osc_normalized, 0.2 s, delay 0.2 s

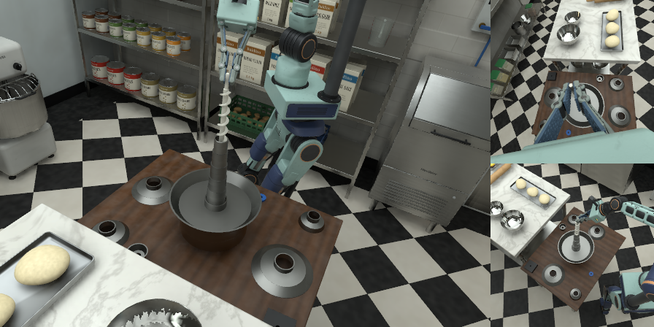R 373 426 530, 21 62 -76, 95 -31 1, 9. Base. Camera 537 1191 866, -24 -76 -60, -97 21 12

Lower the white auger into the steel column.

[-0.004, -0.001, -0.230, 0.000, 0.000, 0.000, 1.00, 0.000, 0.000, 0.000]
